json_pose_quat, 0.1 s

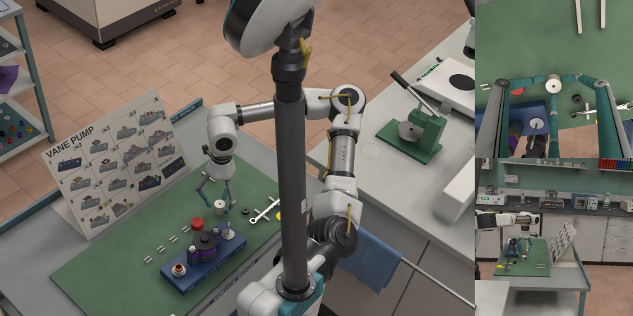R 464 -208 44, 0 0 -100, -66 -75 0, 45, tips 0 -29 200, 25 14 200, -25 15 200. Camera -281 596 1375, 45 -53 -72, -73 -68 5
{"arm": {"position": [0.464, -0.208, 0.044], "rotation": [0.001, -0.935, 0.353, 0.000], "gripper": 0.045, "thumb": [0.000, -0.029, 0.200], "index": [0.025, 0.014, 0.200], "middle": [-0.025, 0.015, 0.200]}}

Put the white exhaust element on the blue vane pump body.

{"arm": {"gripper": 0.034, "thumb": [0.000, -0.023, 0.200], "index": [0.020, 0.011, 0.200], "middle": [-0.020, 0.012, 0.200]}}
